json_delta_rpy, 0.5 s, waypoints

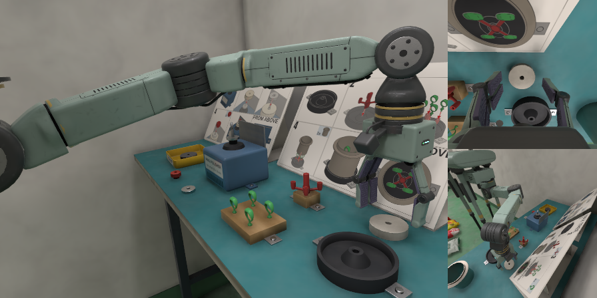R 733 -379 48, 0 0 -100, -19 -98 0, 76. Camera 267 -550 305, 58 76 -29, 77 -62 -10

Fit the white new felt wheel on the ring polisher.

{"arm": {"position": {"x": -0.6, "y": 0.6, "z": -28.1}}}
